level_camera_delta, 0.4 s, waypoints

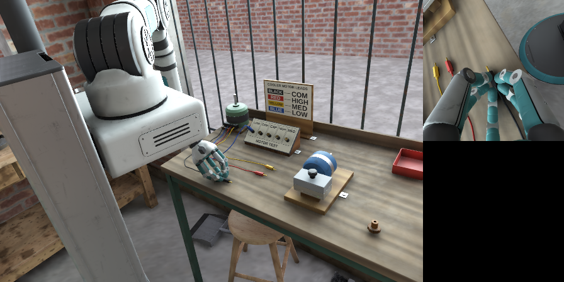R -59 643 900, 51 75 -42, -59 66 47, 16, tips 0 -18 146, 15 -5 146, 10 11 145, -10 11 145, -15 -5 146. Base. Camera 663, -7 48 88, 99 15 0

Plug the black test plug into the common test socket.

R498500502500500500484t500506497i493503496m495495497r505495497l508503496
